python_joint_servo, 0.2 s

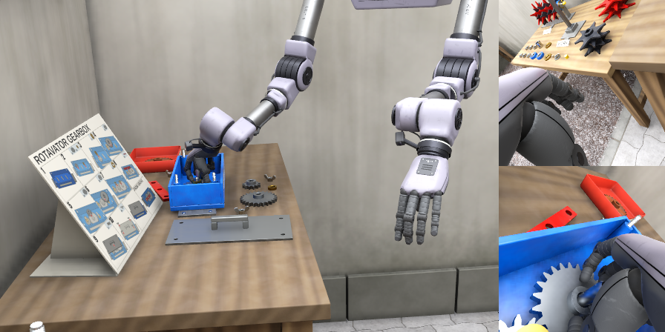R joints 17 6 54 -28 -87 119, 426 -437 849, 1 -1 -100, -44 -90 0, 25, tips 15 19 108, 23 73 110, 5 44 77, -11 40 65, -27 38 59. L joints 19 -3 71 -4 -53 1, 595 243 916, 0 0 -100, -100 0 0, 96, tips 15 12 123, 26 -105 124, 5 -106 125, -16 -106 122, -40 -102 103. Torso joints 635. Base. Camera 1624 567 1369, -79 -54 -29, -55 83 -5
right.servo_j([0.294, 0.110, 0.944, -0.487, -1.522, 2.078])
right.gripper.move(0.025)
right.move_thumb(0.015, 0.019, 0.108)
right.move_index(0.023, 0.073, 0.110)
right.move_middle(0.005, 0.044, 0.077)
right.move_ring(-0.011, 0.040, 0.065)
right.move_little(-0.027, 0.038, 0.059)
left.servo_j([0.334, -0.058, 1.231, -0.069, -0.918, 0.023])
left.gripper.move(0.096)
left.move_thumb(0.015, 0.012, 0.123)
left.move_index(0.026, -0.105, 0.124)
left.move_middle(0.005, -0.106, 0.125)
left.move_ring(-0.016, -0.106, 0.122)
left.move_little(-0.040, -0.102, 0.103)
torso.move(0.635)
base.move(0.000, 0.000, 0.000)

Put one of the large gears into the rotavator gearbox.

right.servo_j([0.295, 0.111, 0.952, -0.484, -1.533, 2.070])
right.move_middle(0.005, 0.045, 0.081)
left.servo_j([0.336, -0.059, 1.229, -0.070, -0.918, 0.024])
